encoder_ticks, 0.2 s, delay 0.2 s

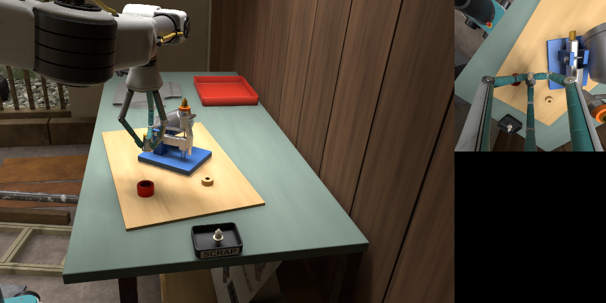R joints 82 28 -91 92 -98 86 -126, 500 -24 117, 0 0 -100, 99 17 0, 19, tips 0 -15 199, 15 8 199, -13 9 199. Torso joints 454. Camera 403 -923 562, 29 84 -46, 95 -30 5
2980,2369,1016,3096,934,3021,619,19,0,-15,199,15,8,199,-13,9,199,454

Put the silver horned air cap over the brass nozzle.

3079,2312,1070,2992,1019,3120,567,4,0,-7,196,4,3,195,-3,1,195,454
